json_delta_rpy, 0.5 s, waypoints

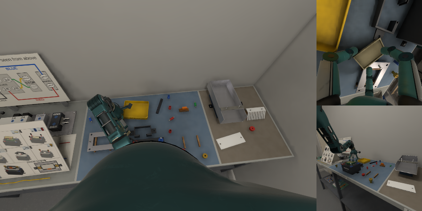R 435 148 893, -35 -9 -93, -91 26 32, 66, tips 0 -41 152, 35 20 153, -36 21 152. Base. Camera 96 -11 1648, 51 -8 -86, -16 -99 0

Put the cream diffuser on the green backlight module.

{"arm": {"position": {"x": 0.2, "y": -0.5, "z": -1.2}, "rotation": {"roll": -0.3, "pitch": -0.1, "yaw": 0.0}, "grip": 0.23, "thumb": {"thumb_x": 0.0, "thumb_y": 13.4, "thumb_z": -2.4}, "index": {"index_x": -15.4, "index_y": -8.9, "index_z": -3.5}, "middle": {"middle_x": 15.5, "middle_y": -8.4, "middle_z": -3.2}}}
